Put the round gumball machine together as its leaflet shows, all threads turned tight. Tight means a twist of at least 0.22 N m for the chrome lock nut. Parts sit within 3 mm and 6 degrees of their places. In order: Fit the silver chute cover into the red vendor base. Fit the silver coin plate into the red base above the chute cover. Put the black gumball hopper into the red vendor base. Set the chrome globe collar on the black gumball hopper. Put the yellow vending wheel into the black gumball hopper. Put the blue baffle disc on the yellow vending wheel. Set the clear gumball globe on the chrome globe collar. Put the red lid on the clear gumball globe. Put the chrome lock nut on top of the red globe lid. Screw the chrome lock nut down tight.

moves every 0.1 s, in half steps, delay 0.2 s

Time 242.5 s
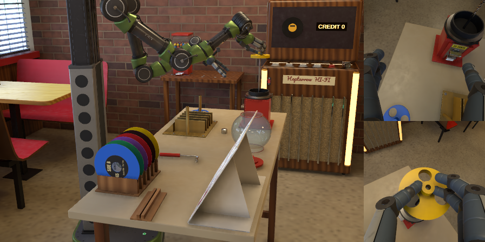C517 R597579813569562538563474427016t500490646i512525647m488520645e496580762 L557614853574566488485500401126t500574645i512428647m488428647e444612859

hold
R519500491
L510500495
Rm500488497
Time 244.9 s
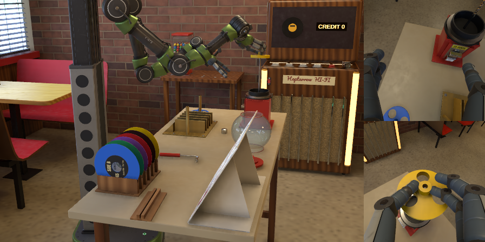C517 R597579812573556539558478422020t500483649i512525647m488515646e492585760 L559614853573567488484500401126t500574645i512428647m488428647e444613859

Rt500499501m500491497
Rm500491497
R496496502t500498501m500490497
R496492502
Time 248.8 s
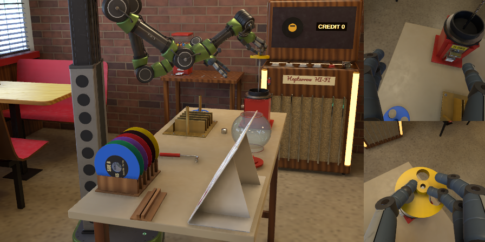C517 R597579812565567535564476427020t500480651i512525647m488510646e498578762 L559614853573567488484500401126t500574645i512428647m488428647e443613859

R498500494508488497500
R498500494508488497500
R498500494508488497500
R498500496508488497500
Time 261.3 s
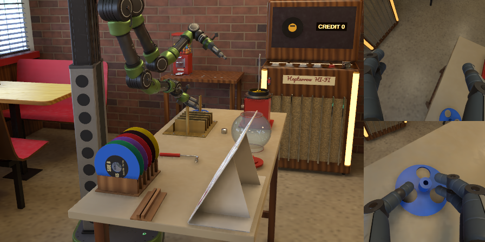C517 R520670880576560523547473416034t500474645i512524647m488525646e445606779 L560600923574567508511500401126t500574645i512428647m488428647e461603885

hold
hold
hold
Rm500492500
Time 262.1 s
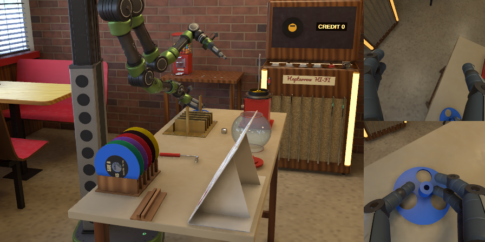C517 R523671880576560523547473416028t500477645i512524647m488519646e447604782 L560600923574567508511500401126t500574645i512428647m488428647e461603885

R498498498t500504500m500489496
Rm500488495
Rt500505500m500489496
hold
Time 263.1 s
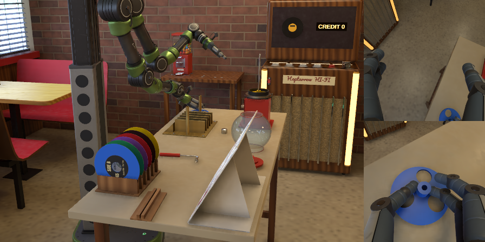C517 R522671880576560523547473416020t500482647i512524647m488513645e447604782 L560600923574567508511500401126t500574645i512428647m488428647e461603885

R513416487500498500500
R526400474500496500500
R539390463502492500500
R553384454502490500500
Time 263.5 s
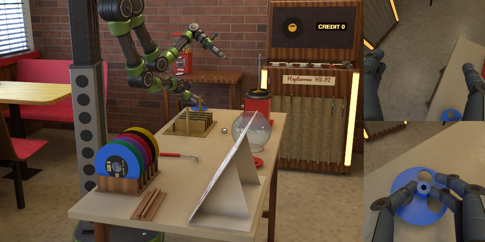C517 R523664880576560523547473416020t500481648i512524647m488512645e446605779 L560600923574567508511500401126t500574645i512428647m488428647e461603885

R558380448502488502500
R562376447502488502500
R562376445500488502500 L498498498
R562378445500490500500
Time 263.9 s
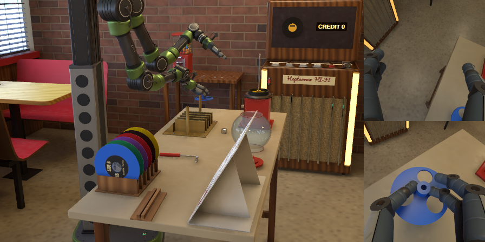C517 R531647874575561527551474418020t500481648i512524647m488512645e447607774 L560600923574567508511500401126t500574645i512428647m488428647e461603885

R562378443500490500500
R564378443502490500500
R564380441502490500500
R564382441502490500500
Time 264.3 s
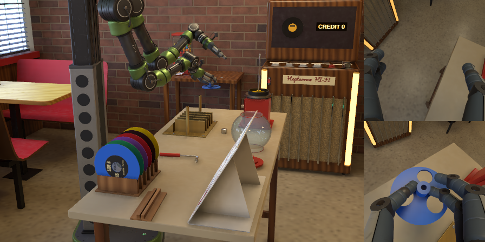C517 R541628866572561532556475421020t500481648i512524647m488512645e452606773 L560600923574567508511500401126t500574645i512428647m488428647e461603885

R562384441500490500500
R562388441500490498500
R562390441500490498500
R562392441500492498500
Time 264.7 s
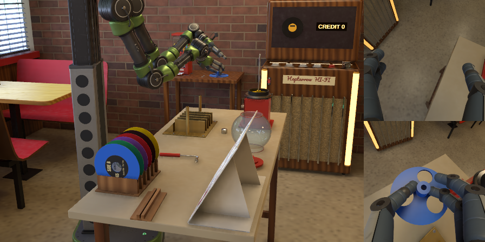C517 R551610858570561537561475424020t500481648i512524647m488512645e460603773 L560600923574567508511500401126t500574645i512428647m488428647e460603885

R564394439500492498500
R563398437500492498500
R563402435500492498500
R563408433500494498500
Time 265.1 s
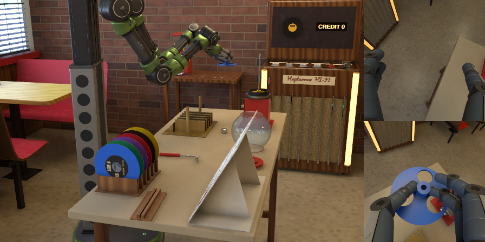C517 R561594849569560540564475428020t500481648i512524647m488512645e470598774 L560600923574567508511500401126t500574645i512428647m488428647e460604885

R563414433500494498500
R565420431500494496500
R565428429498492498500
R567440425498492498500
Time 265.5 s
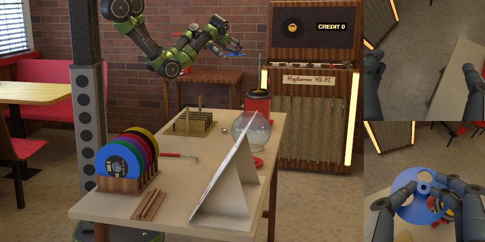C517 R571579840568560543567474430020t500481648i512524647m488512645e482591773 L560600923574567508511500401126t500574645i512428647m488428647e460604885

R568452423498492498500
R568468421498492498500
R568482421500490500500
R566500421500490500500
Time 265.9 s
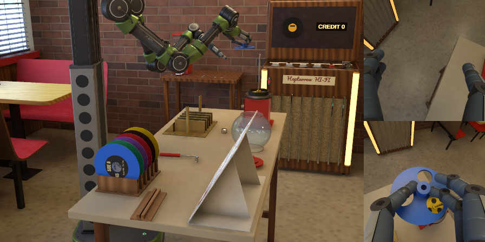C517 R582569829566560545570473433020t500481648i512524647m488512645e492583769 L560600923574567508511500401126t500574645i512428647m488428647e460604885

R564514423500490500500
R550532438498492500500
R533540457
R516534477
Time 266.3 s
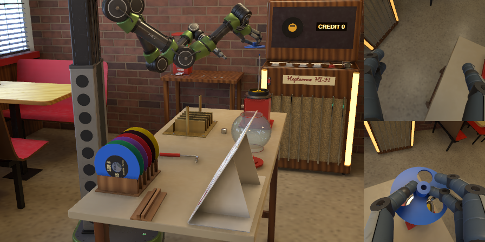C517 R593568818564560548573473437020t500481648i512524647m488512645e499577763 L560600923574567508511500401126t500574645i512428647m488428647e460604885

R505520488
hold
hold
hold
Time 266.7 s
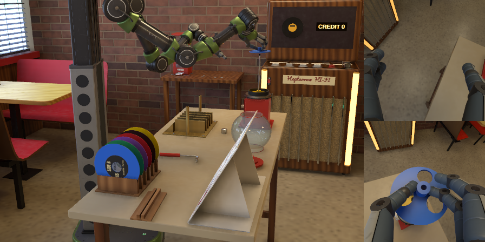C517 R598574813563560550574472439020t500481648i512524647m488512645e501576760 L560600923574567508511500401126t500574645i512428647m488428647e460604885

hold
R498498498502496502500
R498498498502494502500
R498498496502492502500
R498498496502492502500
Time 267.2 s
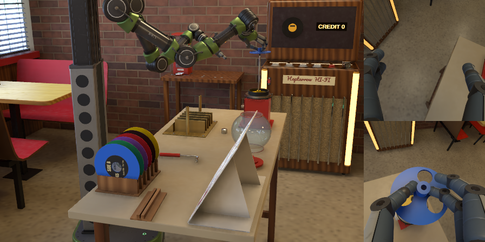C517 R598574813563560550575472439020t500481648i512524647m488512645e501576760 L560600923574567508511500401126t500574645i512428647m488428647e460604885

R498500496502492502500
R498500496502492502500
R498498496502492500500
R498498496502494500500
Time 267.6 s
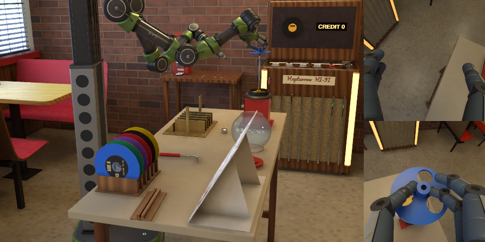C517 R598574813560560553577474442020t500481648i512524647m488512645e502574759 L560600923574567508511500401126t500574645i512428647m488428647e460604885

R498500496502496500500
R498502496
R498506498
R496510498
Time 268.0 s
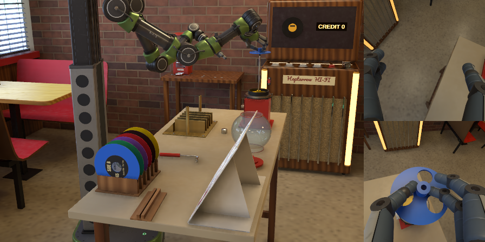C517 R598575812558560556580475445020t500481648i512524647m488512645e503573758 L560600923574567508511500401126t500574645i512428647m488428647e460604885

R496512498
R496512498
hold
hold
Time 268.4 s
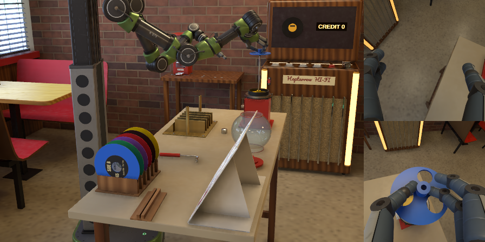C517 R598576812557560556580475445020t500481648i512524647m488512645e502574758 L560600923574567508511500401126t500574645i512428647m488428647e460604885

hold
hold
R498508496
R496516496500498500500
R496528496
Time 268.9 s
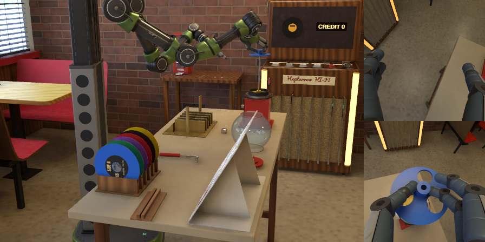C517 R598577812557560556580475445020t500481648i512524647m488512645e502574758 L560600923574567508511500401126t500574645i512428647m488428647e460604885

R496534496
R498548498
R498560498
R498574498
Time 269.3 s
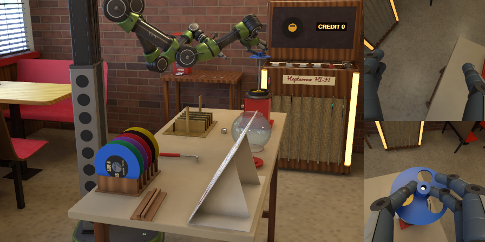C517 R598581812557560556580475446020t500481648i512524647m488512645e501575758 L560600923574567508511500401126t500574645i512428647m488428647e460604885

R496582498
R498588498
R498588496
R498590496
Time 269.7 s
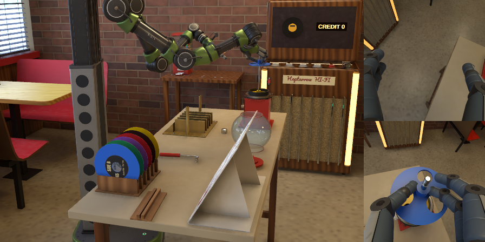C517 R598591812557560556580475446020t500481648i512524647m488512645e499579757 L560600923574567508511500401126t500574645i512428647m488428647e460604885

R496588496
R496588498
R496588498
R496582498
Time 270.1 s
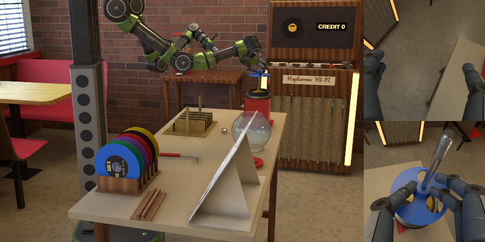C517 R598605812557560556580475446021t500481648i512524647m488512645e496582757 L560600923574567508511500401126t500574645i512428647m488428647e460604885

R498572498
R498554498
R498538498
R496522498
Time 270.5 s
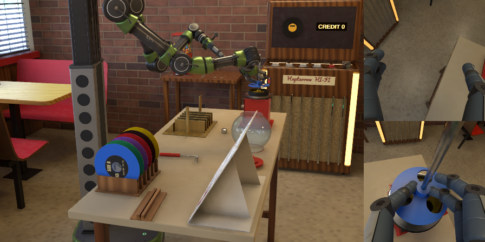C517 R598619812557560557580475446021t500481648i512524647m488512645e495583757 L560600923574567508511500401126t500574645i512428647m488428647e460604885

hold
hold
hold
Rt500504499m500493498
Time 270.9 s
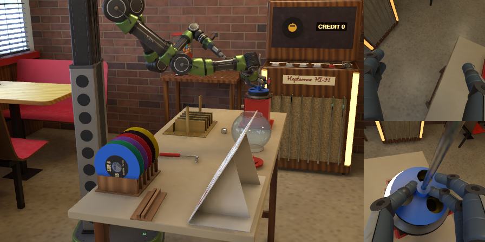C517 R598624812557560556580475446021t500481648i512524647m488512645e495583757 L560600923574567508511500401126t500574645i512428647m488428647e460604885

R498500496t500501500m500498499
Rt500499500i500501500m500501500
Rt500498500i500503500m500502500
Rt500496500i500504500m500503500
Rt500495500i500505500m500504500
Rt500487499i500508500m500511501
Rt500488498i500504500m500511501
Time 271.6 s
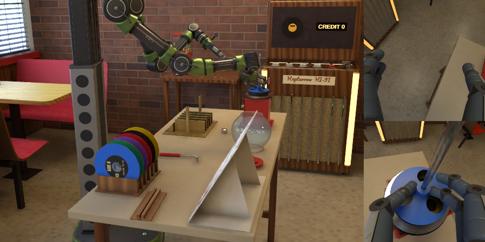C517 R598624812557560556580475446025t500479647i512527647m488515645e495583757 L560600923574567508511500401126t500574645i512428647m488428647e460604885

R496500498t500488498i500501500
Rt500492498i500496500
Ri500495500
R496500498m500501501
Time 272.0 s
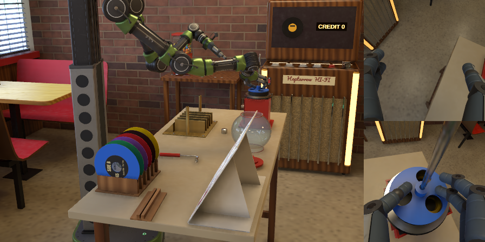C517 R598624812557560556580475446041t500470645i512532647m488525646e495583757 L560600923574567508511500401126t500574645i512428647m488428647e460604885

R494498496t500498501
R487492489m500501500
R479482482t500500502
R468468470
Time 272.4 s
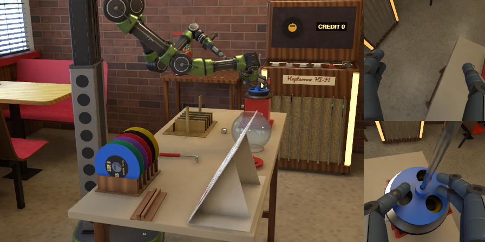C517 R598624812557560556580475446042t500468644i512527647m488527647e495583757 L560600923574567508511500401126t500574645i512428647m488428647e460604885

R459458461t500504501
R457454459t500504500
R461460461
R472472474
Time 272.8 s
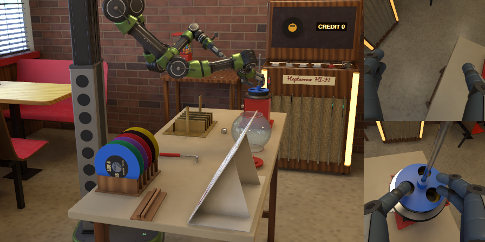C517 R594619808557560556580475446041t500469646i512527647m488527646e491587755 L560600923574567508511500401126t500574645i512428647m488428647e460604885

R483484485
hold
hold
hold
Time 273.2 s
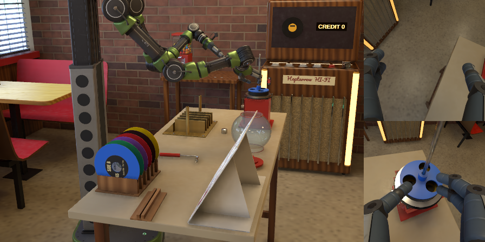C517 R590615804557560556580475446039t500471646i512527647m488527646e487591753 L560600923574567508511500401126t500574645i512428647m488428647e460604885

hold
R492498477502506502500t500503500i500498500m500499500
R485498455502512504500t500509498i500493499m500494499
R476498426503518508500t500504499i500497499m500498499
R469498408501522508500t500510497i500492498m500492498
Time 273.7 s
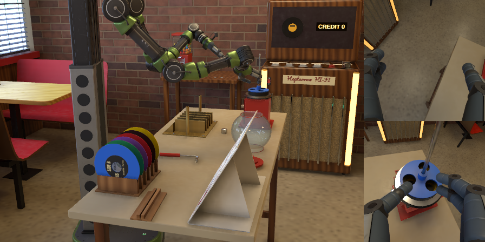C517 R589615803557560556580476445037t500473645i512526647m488527646e487591752 L560600923574567508511500401126t500574645i512428647m488428647e460604885

R466498396501526510500t500497501i500502501m500501501
R464500392499528508500
R464500392499528508500t500494502i500504501
R464500392498528506500
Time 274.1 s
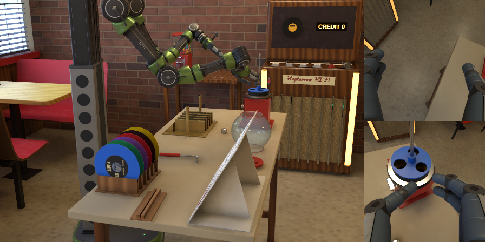C517 R586615789561563549574479435027t500479644i512522646m488522646e481596748 L560600923574567508511500401126t500574645i512428647m488428647e460604885

R464502392496528504500m500501500
R464502390496528504500
R464502390494528502500
R464502390494530502500
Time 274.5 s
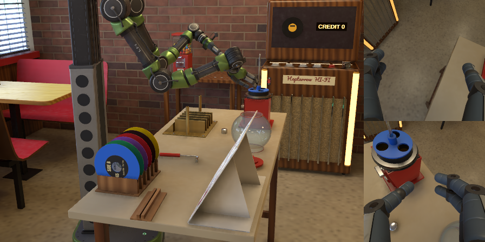C517 R581615772565565539564481425033t500474646i512525646m488525647e474601743 L560600923574567508511500401126t500574645i512428647m488428647e460603885

R462502393494530502500
R462502393494530502500
R464502390494530502500
R466506390492530503500
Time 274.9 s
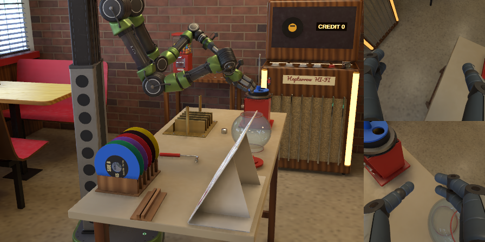C517 R576616755569567526552479417034t500474646i512525646m488525647e467604739 L560600923574567508511500401126t500574645i512428647m488428647e460603885

R468508390492532505500
R468514392492532507500
R468518392495532508500
R470524394495532508500
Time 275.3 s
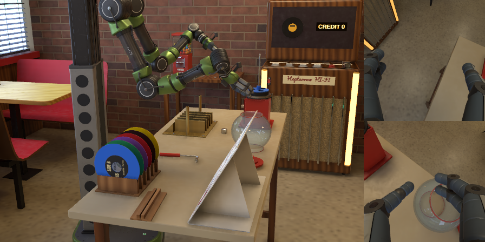C517 R571617738571569512538477410034t500474646i512525646m488525647e461607736 L560600923574567508511500401126t500574645i512428647m488428647e460603885

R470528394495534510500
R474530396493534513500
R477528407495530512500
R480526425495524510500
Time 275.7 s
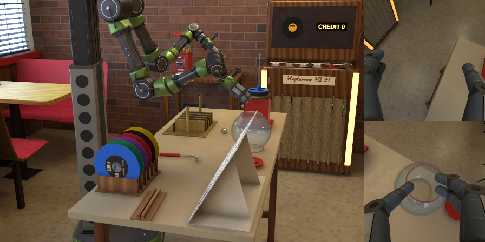C517 R567621721569573498523476406034t500474646i512525646m488525647e458608734 L560600923574567508511500401126t500574645i512428647m488428647e460603885

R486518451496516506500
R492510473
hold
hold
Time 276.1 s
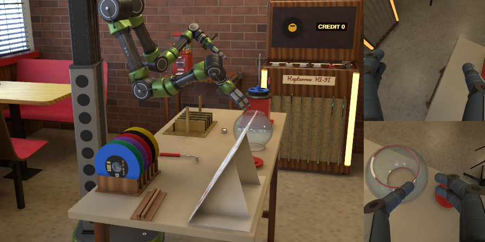C517 R565625709564576488513474404034t500474646i512525646m488525647e457608732 L560600923574567508511500401126t500574645i512428647m488428647e460603885

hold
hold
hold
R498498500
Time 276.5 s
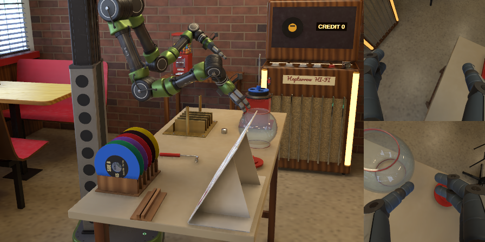C517 R564625709564576487512474404034t500474646i512525646m488525647e457608732 L560600923574567508511500401126t500574645i512428647m488428647e460603885

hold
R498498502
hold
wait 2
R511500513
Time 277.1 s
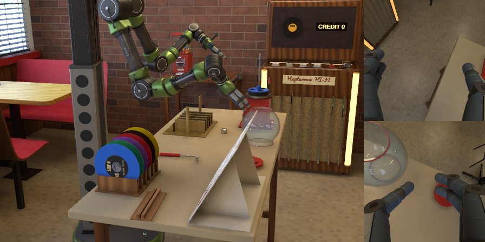C517 R564625709564576487512474404034t500474646i512525646m488525647e457608732 L560600923574567508511500401126t500574645i512428647m488428647e460603885

R524502528
R540504547
R549504559
R553506564
R555506566
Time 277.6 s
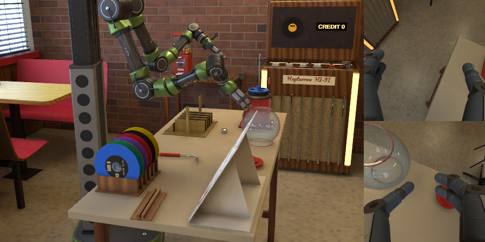C517 R567626712564576487512474404034t500474646i512525646m488525647e458607732 L560600923574567508511500401126t500574645i512428647m488428647e460603885

R555512560
R556518550
R553528534
R548534521
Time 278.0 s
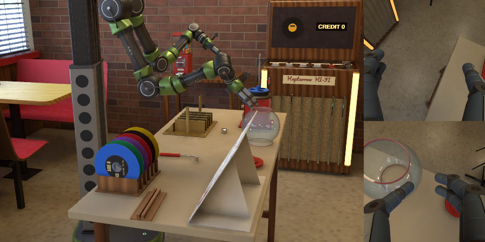C517 R576627722563576487512474404034t500474646i512525646m488525647e463606735 L560600923574567508511500401126t500574645i512428647m488428647e460603885

R543540507
R538540499
R534540493
R527536492
